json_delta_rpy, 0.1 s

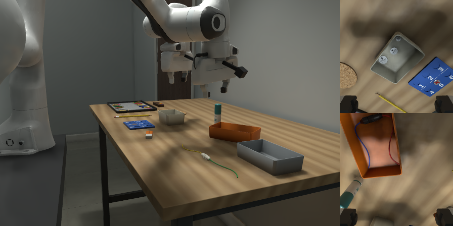R 641 120 940, 6 4 -100, -89 -44 -7, 80. L 605 372 961, 0 0 -100, -76 -65 0, 79. Camera 213 -697 1048, 31 93 -19, 95 -32 0

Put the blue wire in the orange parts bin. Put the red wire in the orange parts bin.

{"right": {"position": {"x": 0.0, "y": 0.0, "z": 0.4}}, "left": {"position": {"x": 0.0, "y": 0.1, "z": 0.0}}}
